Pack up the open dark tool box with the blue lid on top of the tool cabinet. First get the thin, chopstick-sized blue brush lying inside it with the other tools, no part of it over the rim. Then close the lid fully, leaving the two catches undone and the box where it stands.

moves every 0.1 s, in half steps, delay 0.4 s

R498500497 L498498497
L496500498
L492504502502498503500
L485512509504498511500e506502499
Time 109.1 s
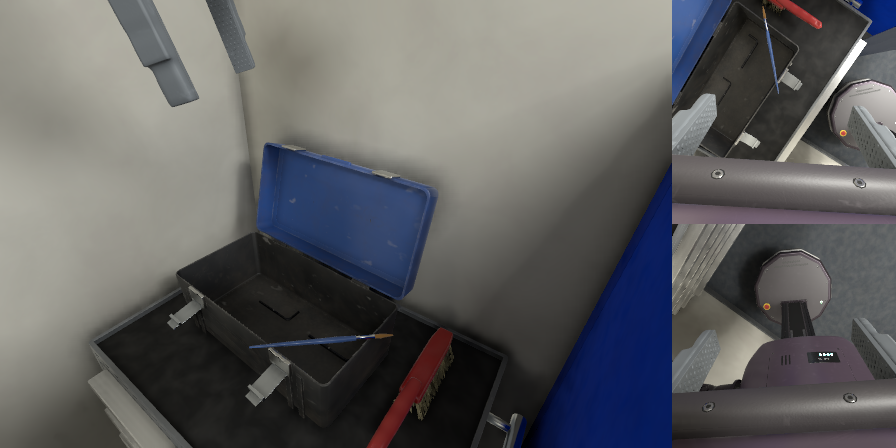C530 R465528222500600500515500401110e441488148 L475511329528596503484507401110e420487266

L475522517507496519500e506502499
L467528527507494524500e506502499
L461534537512494528500e508502498
L458538546517494532500e510502494
L458540555522494533500e509502492
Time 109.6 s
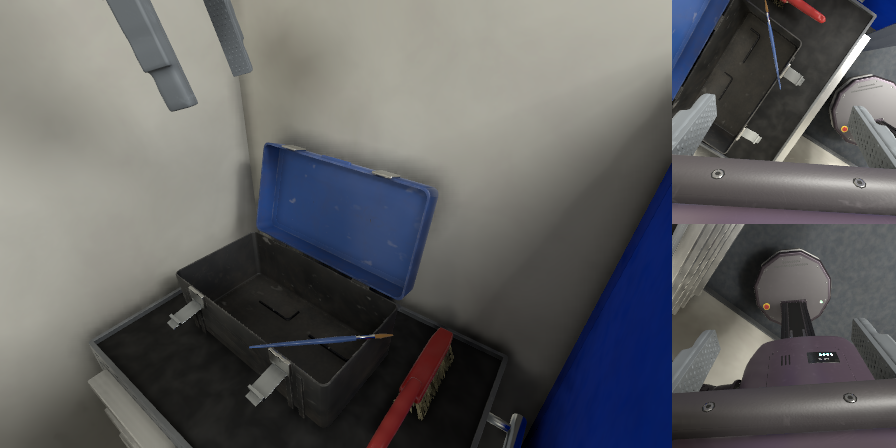C530 R465528222500600500515500401110e441488148 L473514331522597505485508401110e421487266

L461542560526496531500e509502492
L469542565528498528500e511504491
L480544568532502523500e512504488
L495550566533506516500e512502488
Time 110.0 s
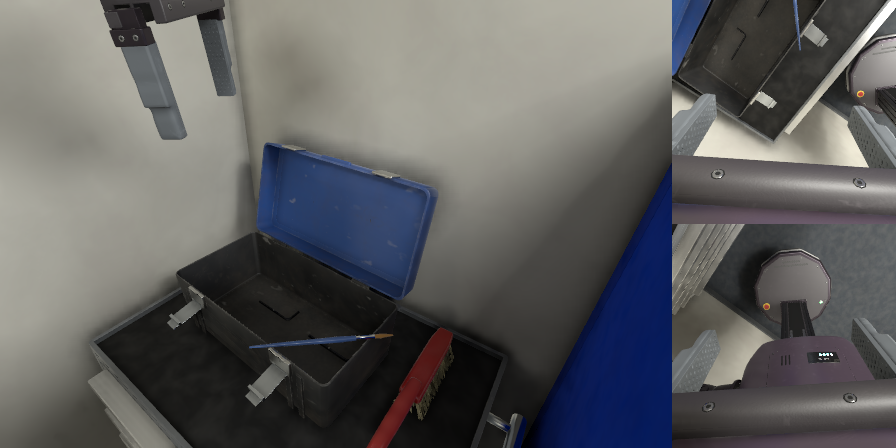C530 R465528222500600500515500401110e441488148 L464522341499599515487515402110e422487264

L511558558531510505500e510502489
L526566547529512494500e509504488
L538572533523514484500e509504488
L549576513515516475500e509504488
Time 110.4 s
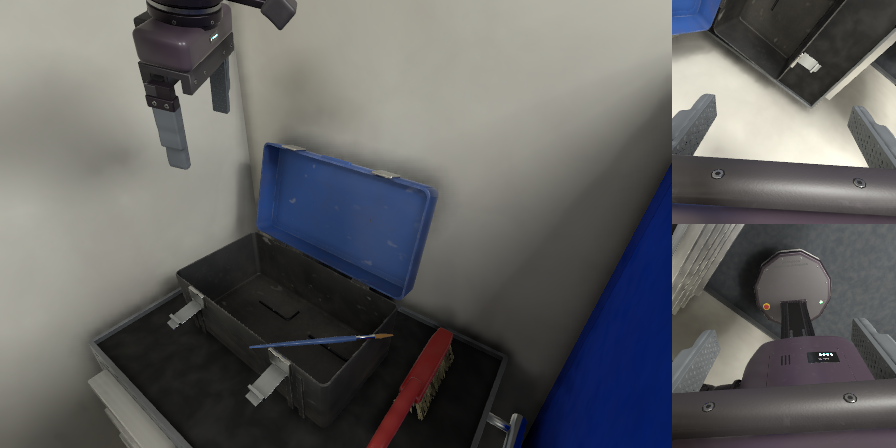C530 R465528222500600500515500401110e441488148 L459534358480590539482535408110e424488262

L556580492508514467500e509504488
L557582475500512461500e508504490
L559576458493510457500e508502490
L555568444487506454500e508502490
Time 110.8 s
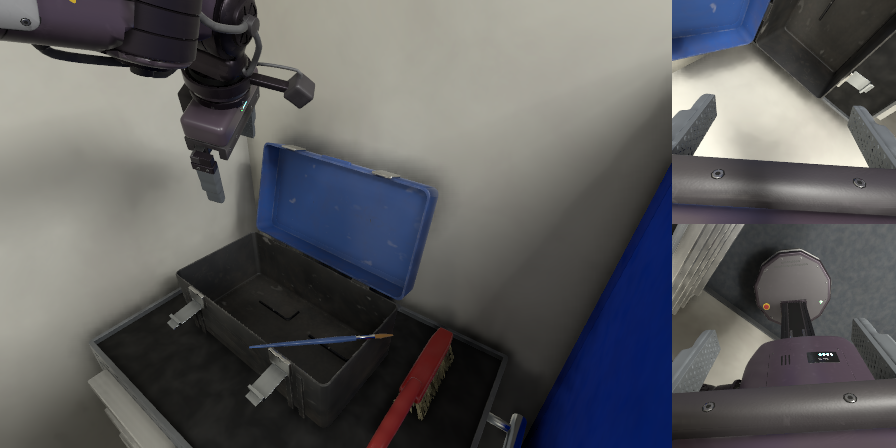C530 R465528222500600500515500401110e441488148 L466548366490584554478551417110e425488259

L548558436481504456500e508502493
L542546433477502458500e506502494
L536536435478500462500e505502497
L529526439478498467500e505502497
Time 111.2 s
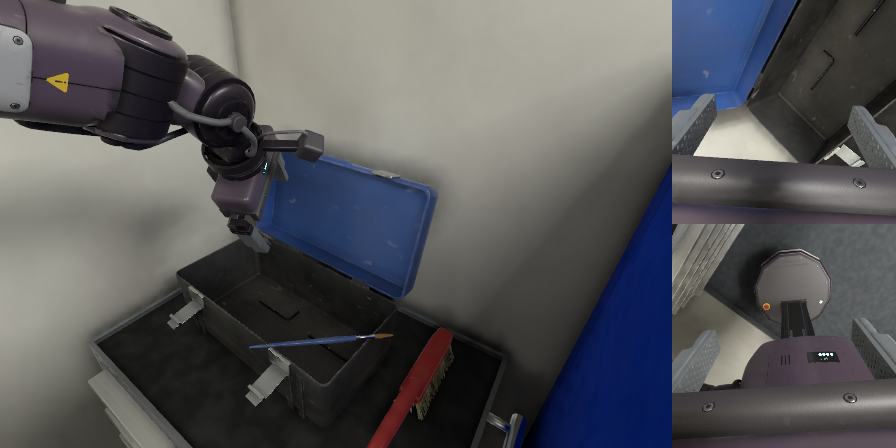C530 R465528222500600500515500401110e441488148 L481567358523583551489554417110e427489256

L520516448481498472500e506502499
R498498497 L514510461485498479500e504502500
L508504474490498487500e504502502
L502500485494500494500e502502503
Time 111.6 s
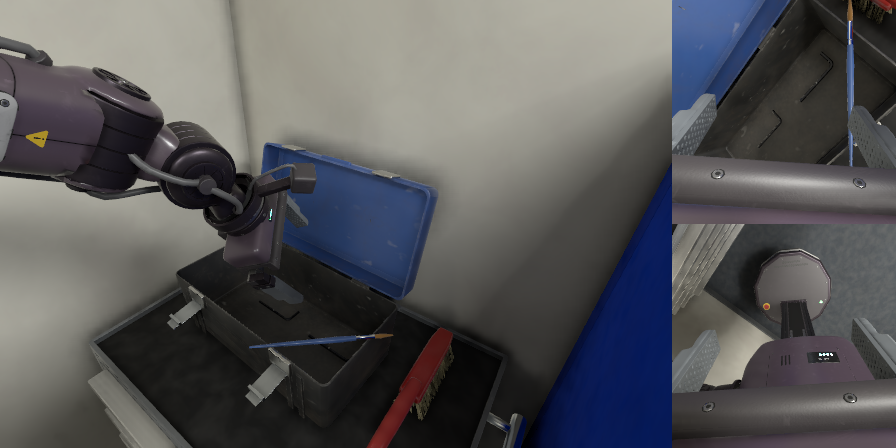C530 R465528222500600500515500401110e441488148 L489576346544581539502542409110e428489254

hold
hold
hold
hold
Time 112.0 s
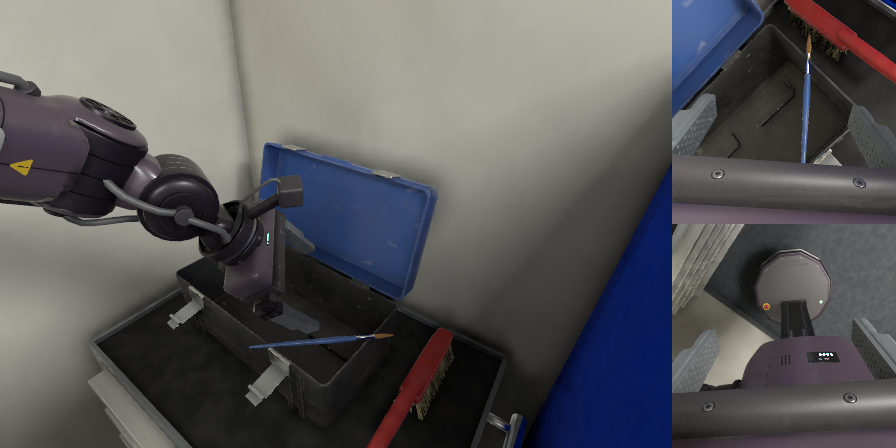C530 R465527222500600500515500401110e441488148 L492578339555578532509532406110e428489254

hold
L497496495
hold
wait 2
L501516497500500500460e525510499
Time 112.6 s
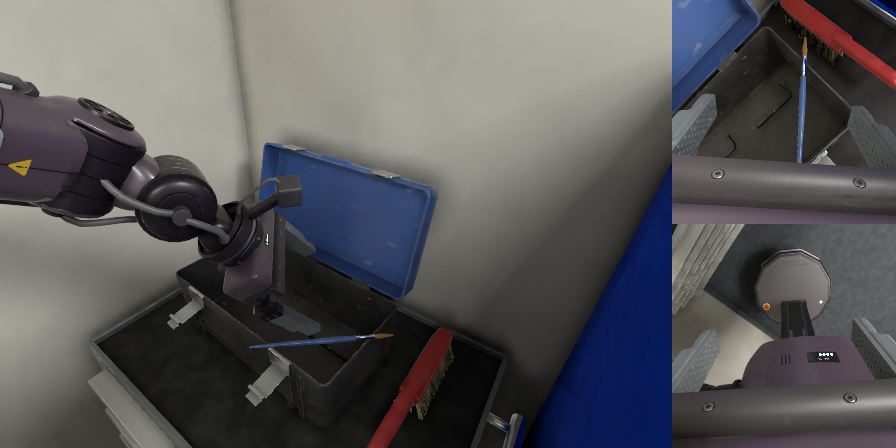C530 R465527222500600500515500401110e441488148 L492578339555578531509532406110e428489254

L505536497500498500460e545520501
L512554497500498500460e548524511
L515568498e547524524
L514576501500498500460e546526531
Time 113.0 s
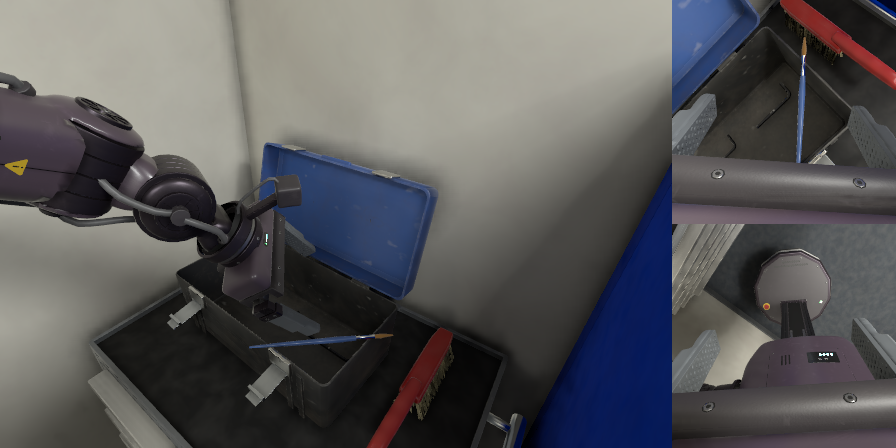C530 R464527221500600500515500401110e441488148 L492579338555578531508532406110e430490254

L513576502500498500460e545528533
L508566505502500499460e538528533
L500550507e530524531
L497536507e523518526
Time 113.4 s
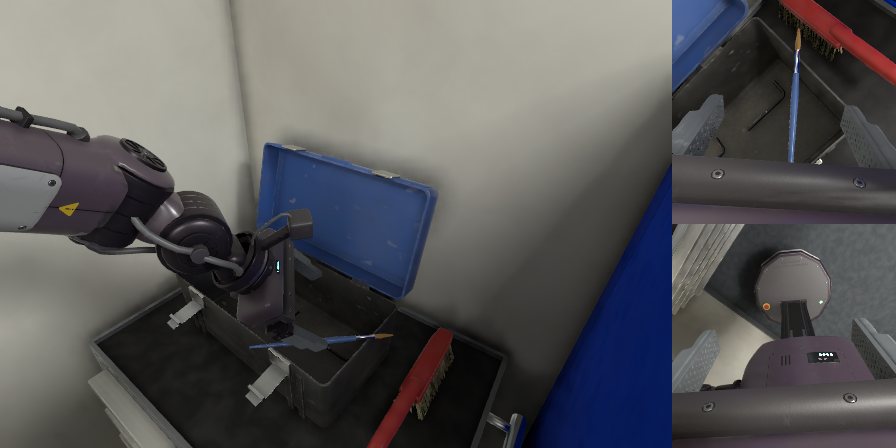C530 R465528221500600500515500401110e441488148 L495592338554578531509531406083e440495258

L497524507
L497512502
hold
hold
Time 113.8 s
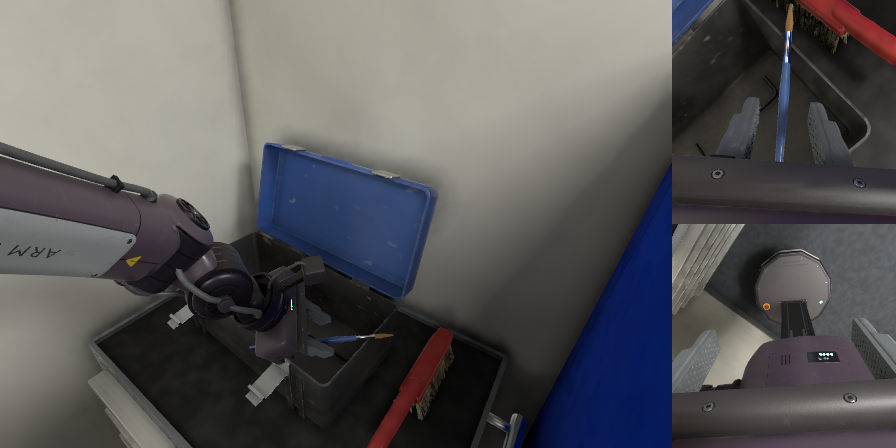C530 R465527222500600500515500401110e441488148 L497606341554578532510532406036e446500265

hold
L499498498500500500470
L499498498
hold
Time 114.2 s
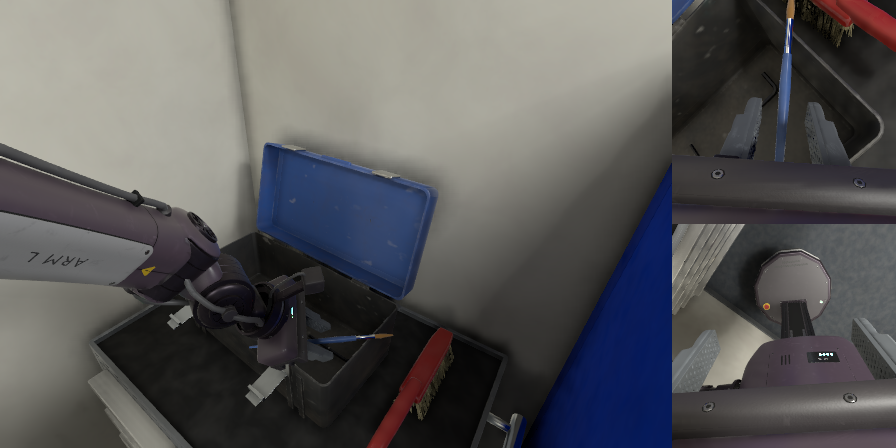C530 R465527222500600500515500401110e441488148 L497608341554578532510532406036e447501266

hold
hold
hold
hold
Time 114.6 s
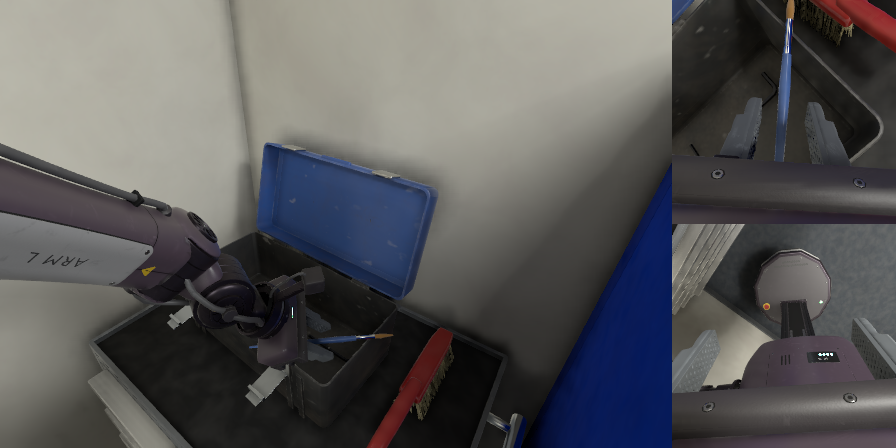C530 R465527222500600500515500401110e441488148 L497608341554578532510532406036e448501266

hold
L497486499
L497466499500502500497
L491456505497508502500
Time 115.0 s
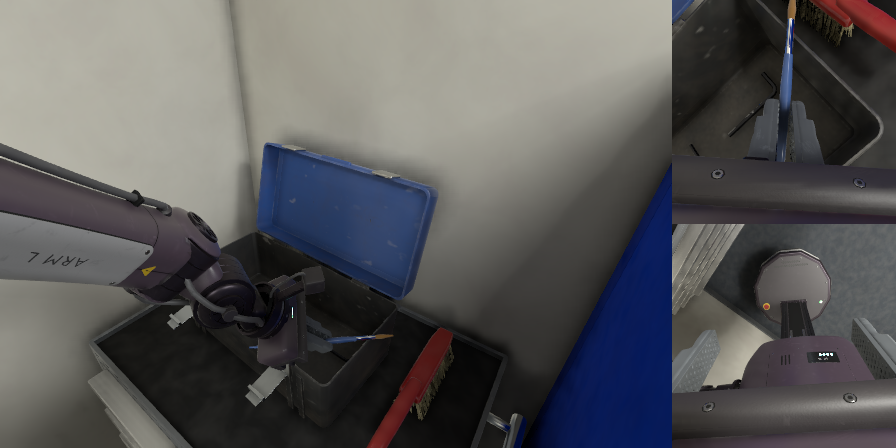C530 R465527221500600500515500401110e441488148 L497608341554578532510532406008e447501266

L485460518490518503500
L478476529486526504500
L474490534486532504500
L474498534486534504500
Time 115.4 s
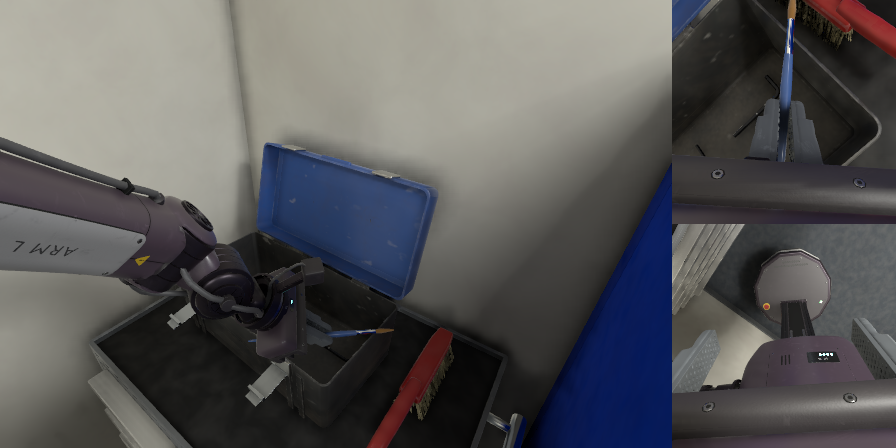C530 R465527221500600500515500401110e441488148 L496601342555579528505530405007e445499265

L476500533484534505500e471520596
L474498531483532503500
L472496531485532502500
L472498531486532504500
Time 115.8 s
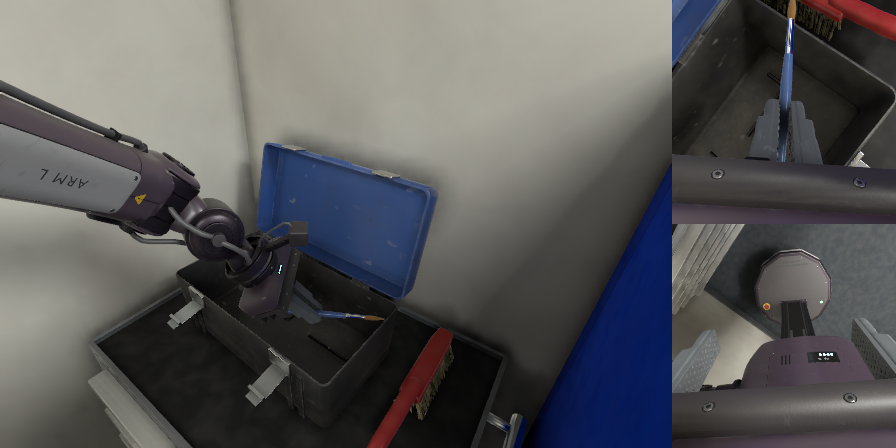C530 R465527222500600500515500401110e441488148 L491600350556583505481519404007e440500283

L472498531484532505500
L475516529486530504500
L479546524490524503500
L485570514494514501500
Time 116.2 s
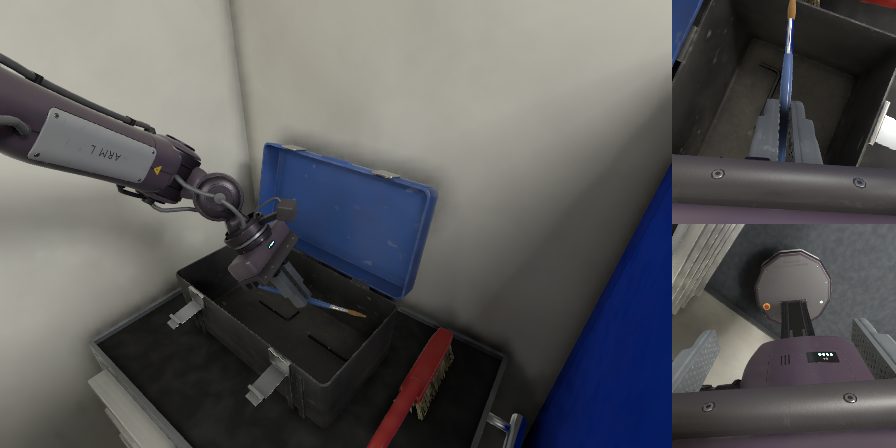C530 R465527221500600500515500401110e441488148 L486600357553584484460508409007e432506302

L492582502
L497586495
L499584494
L498572497
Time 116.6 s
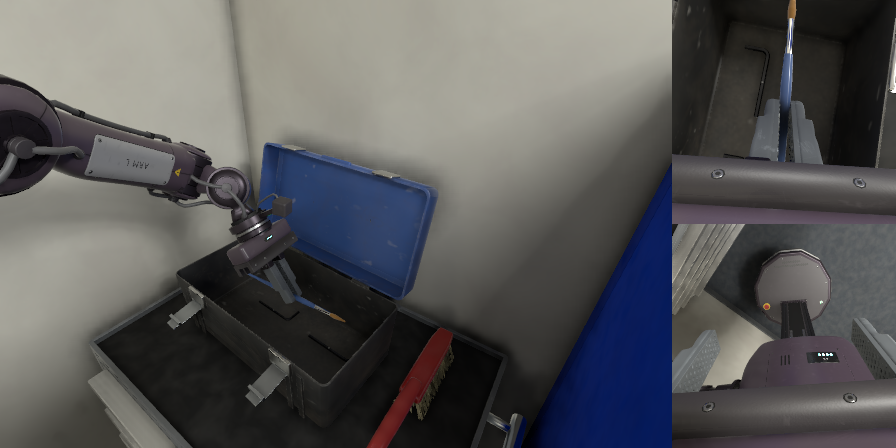C530 R465527222500600500515500401110e441488148 L481609363546583468444499417007e427520318

L497556499
L497542499
L498532497e495524512
L498520497
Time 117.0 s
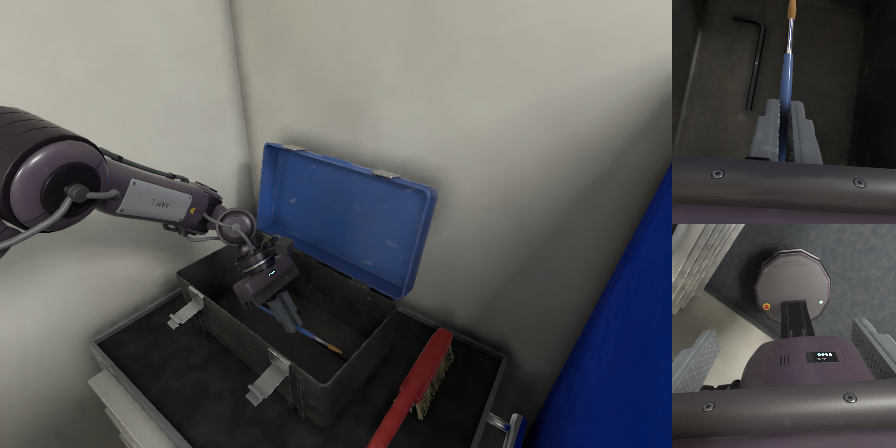C530 R465527221500600500515500401110e441488148 L481628362546583468444499417007e431531322

hold
L498498497
hold
hold
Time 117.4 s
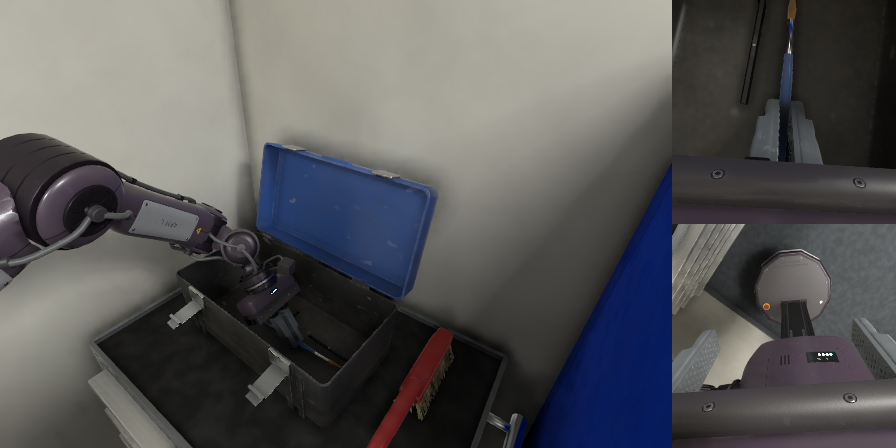C530 R465527222500600500515500401110e441488148 L481636363547583468444500417007e430535324

L498498497500500500516
hold
hold
hold
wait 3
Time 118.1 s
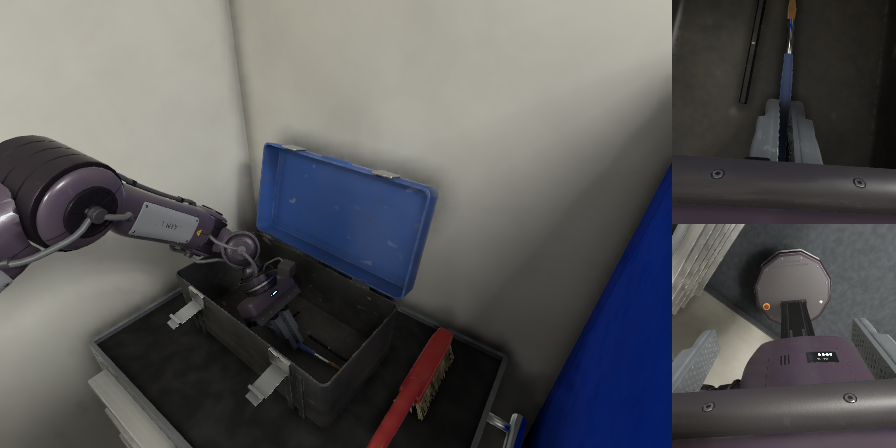C530 R465527222500600500515500401110e441488148 L481636363547583468444500417007e430535324

hold
L498486497
L498468497
L498444497
L498420497
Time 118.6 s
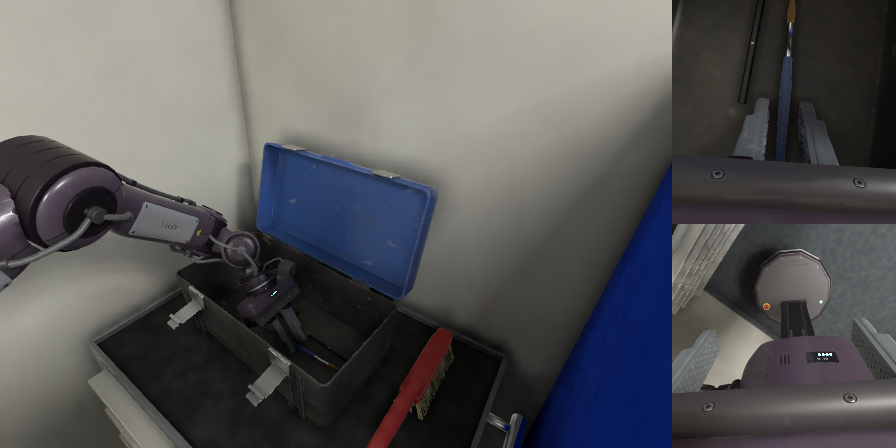C530 R465527221500600500515500401110e441488148 L481636363546583468444500417023e430535324

L499400498502502499500
L499392498504502500500
L503392505511502496500
L507400512521502492500
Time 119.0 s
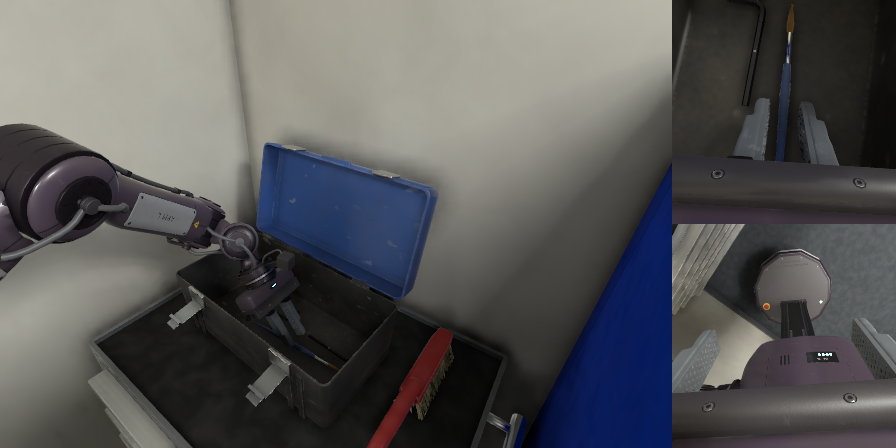C530 R465527222500600500515500401110e441488148 L481627363547583468444500417023e430528321

L511412519530504492500e506448455
L513426522533504490500
L513436522535504488500
L512440521533506490500
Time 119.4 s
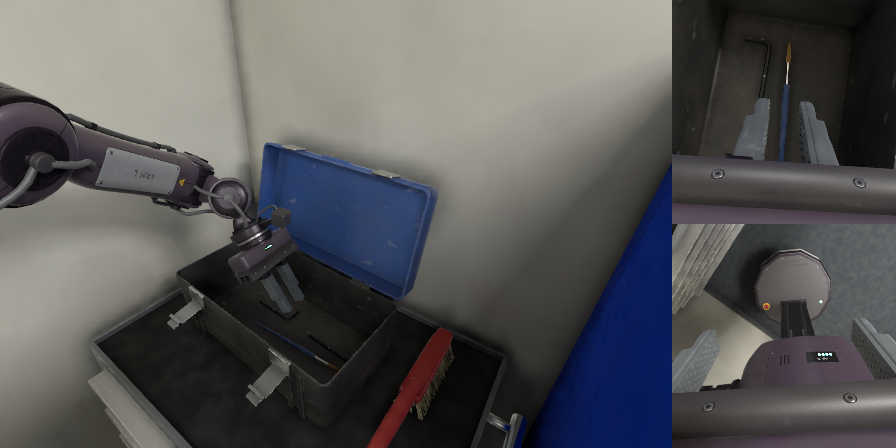C530 R465527222500600500515500401110e441488148 L482602365549584476443509418023e428515313

L508448518529504490500
L505462513521502492500
L501476506512502497500
hold
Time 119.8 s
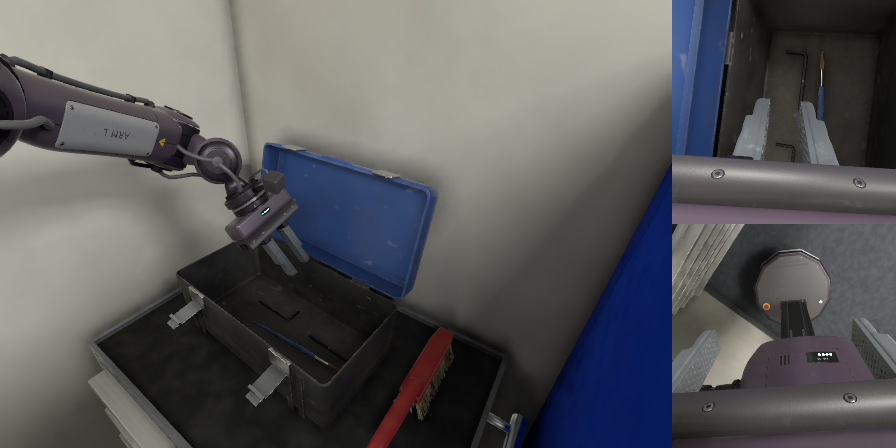C530 R465527221500600500515500401110e441488148 L485588370554584493442531425023e431506303

L499498498502500499500
hold
hold
L501484509505496501540
